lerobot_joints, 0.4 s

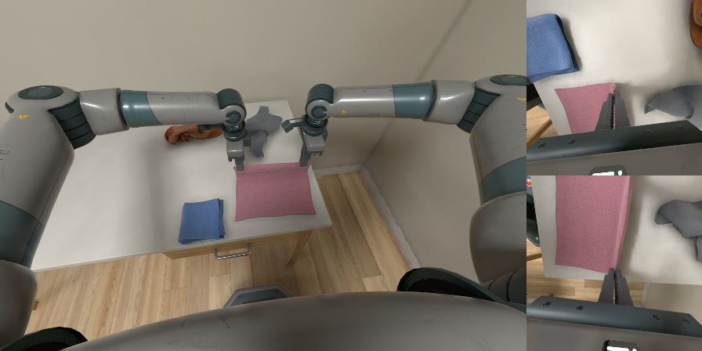R joints 81 44 -98 110 -104 78 -19, 570 -221 903, 4 0 -100, 100 -6 4, 4. L joints 83 17 -100 97 79 -78 -11, 581 8 903, 4 -1 -100, 100 -5 4, 4. Torso joints 776. Base. Head -8 55. Camera 128 -11 1490, 56 -8 -82, -14 -99 0
{"right_j1.pos": 81.2, "right_j2.pos": 43.6, "right_j3.pos": -98.3, "right_j4.pos": 109.6, "right_j5.pos": -103.6, "right_j6.pos": 77.8, "right_j7.pos": -18.8, "right_grip.pos": 3, "left_j1.pos": 82.7, "left_j2.pos": 16.8, "left_j3.pos": -99.8, "left_j4.pos": 97.1, "left_j5.pos": 78.7, "left_j6.pos": -78.3, "left_j7.pos": -10.8, "left_grip.pos": 3, "t1.pos": 775.7, "forward.pos": 0.0, "left.pos": 0.0, "turn_left.pos": 0.0, "pan.pos": -8.1, "tilt.pos": 55.0}

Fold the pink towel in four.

{"right_j1.pos": 81.2, "right_j2.pos": 46.8, "right_j3.pos": -98.4, "right_j4.pos": 120.7, "right_j5.pos": -108.0, "right_j6.pos": 79.4, "right_j7.pos": -10.4, "right_grip.pos": 0, "left_j1.pos": 83.6, "left_j2.pos": 18.3, "left_j3.pos": -100.4, "left_j4.pos": 108.0, "left_j5.pos": 75.5, "left_j6.pos": -80.1, "left_j7.pos": -1.2, "left_grip.pos": 0, "t1.pos": 775.7, "forward.pos": 0.1, "left.pos": 0.1, "turn_left.pos": 0.0, "pan.pos": -8.1, "tilt.pos": 55.0}
